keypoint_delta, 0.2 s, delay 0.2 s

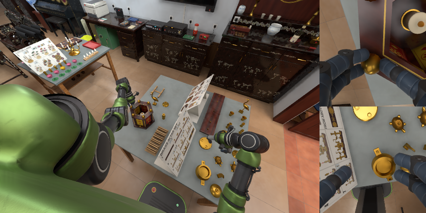R 315 674 244, 10 99 14, 84 0 -55, 53, tips 0 -36 145, 12 35 146, -12 34 146. L -237 837 637, -9 99 11, 66 14 -74, 13, tips 0 16 144, 12 -13 146, -12 -17 146. Base. Head 28 53. Camera 1820, 0 80 60, 100 0 0

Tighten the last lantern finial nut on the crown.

R500500500496500503503500498i500500500m500500500 L482501496504499512556503501t500471484i500521489m500526488 B500500500
